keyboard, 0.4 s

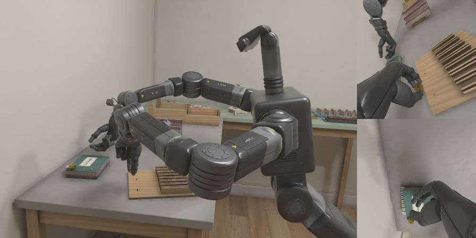R -317 394 1189, -67 31 -67, 22 95 22, 13, tips 15 33 124, 23 61 125, 6 61 125, -10 40 66, -21 39 60. L -130 401 958, 0 100 0, 21 0 -98, 13, tips 15 -35 123, 24 -64 125, 5 -62 124, -10 -42 56, -22 -41 51. Base. Camera 477, 1 23 97, 100 -4 0

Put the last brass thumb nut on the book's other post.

L> a84 r3 w51 q34 x13 thumb 0 -1 0 middle 0 1 0
